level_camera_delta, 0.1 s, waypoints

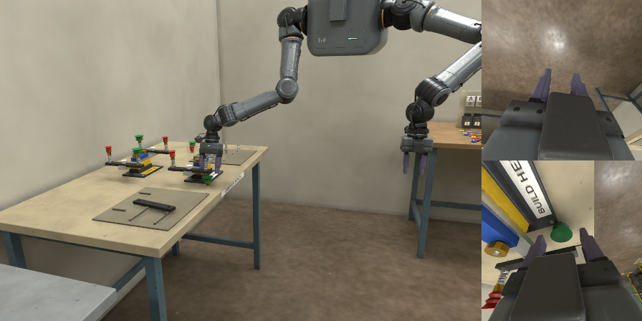R -152 482 1526, -11 97 -24, 90 -1 -45, 68. L 602 407 1215, 0 100 0, -96 0 29, 41. Base. Camera 544, -1 28 96, 100 3 0

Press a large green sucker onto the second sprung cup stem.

R496528496500500500493 L500500500500501499500 B500500500
